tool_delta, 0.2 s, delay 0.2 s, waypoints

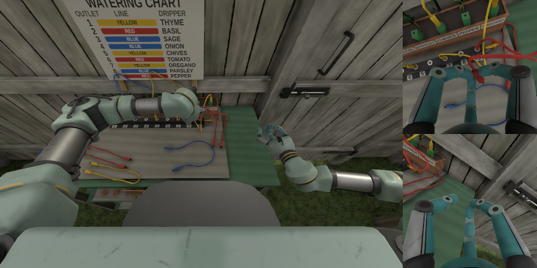R 298 471 380, -10 22 97, 99 1 10, 17, tips 0 -34 147, 8 4 147, -6 3 146. L -47 474 473, 5 81 58, 97 -19 18, 8, tips 0 25 131, 5 1 131, -5 1 131. Base. Head 0 53. Camera 632, 0 80 60, 100 0 0

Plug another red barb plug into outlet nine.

R501500500500500500499t500499498i499500500m501500499 L568524520487541519512t500487493i476509476m524510476 B500500500 E500500
